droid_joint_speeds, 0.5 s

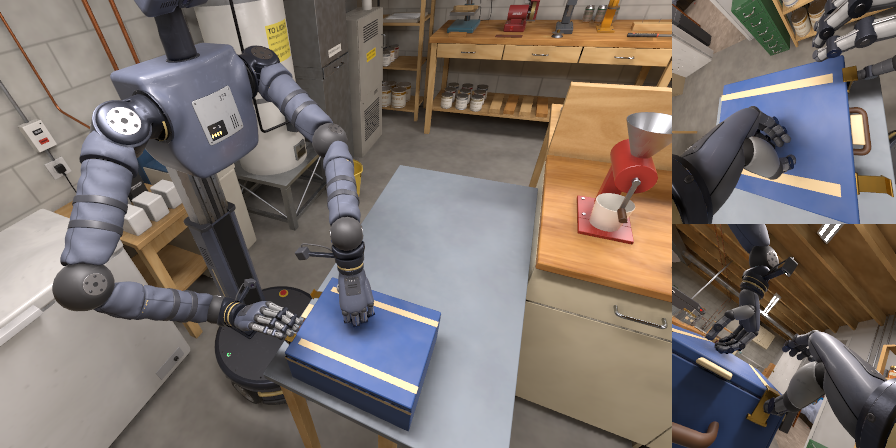R joints 38 52 -109 93 -79 -86 143, 472 -255 154, 91 9 -41, 41 5 91, 84, tips 15 -3 124, 21 95 125, 4 96 125, -13 97 122, -28 97 106. L joints 64 -11 -84 42 63 -61 3, 553 -128 140, -19 26 -95, -58 74 33, 20, tips 15 -29 124, 21 -64 125, 4 -65 125, -13 -65 122, -28 -67 109. Torso joints 864. Base. Camera 856 -552 854, -46 62 -64, 84 53 -9

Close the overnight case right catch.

[-0.06, 0.04, -0.01, 0.07, -0.05, -0.07, -0.04, 0.37, 0.000, 0.003, -0.002, 0.000, 0.000, 0.000, 0.000, 0.000, 0.000, 0.000, 0.000, 0.000, 0.000, 0.000, 0.000, 0.01, 0.01, 0.00, 0.02, 0.00, -0.01, 0.01, 0.62, 0.000, 0.000, 0.000, 0.002, 0.001, 0.000, 0.000, 0.000, 0.000, 0.000, 0.000, 0.000, 0.000, 0.000, 0.000, 0.000, 0.000, 0.000, 0.002]
